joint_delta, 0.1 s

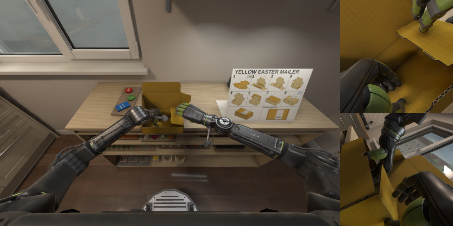R joints 43 50 -68 105 -37 4 64, 508 -63 928, 66 43 -62, 5 80 60, 39, tips 15 20 124, 21 75 125, 4 73 125, -12 74 121, -27 76 109. L joints 38 28 -52 108 24 -76 47, 496 69 866, 2 -10 -99, -98 19 -4, 23, tips 16 -32 123, 21 -69 125, 4 -69 124, -12 -70 121, -27 -73 109. Torso joints 440. Base. Head 0 49. Camera 98 -2 1407, 66 0 -75, 0 -100 0

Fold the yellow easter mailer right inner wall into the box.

R695511276515508426538482t501509499i500497500m500497499r500496500l500496500 L490500495489502509499508t499508502i500500500m500500502r500499500l500500500 B500500500
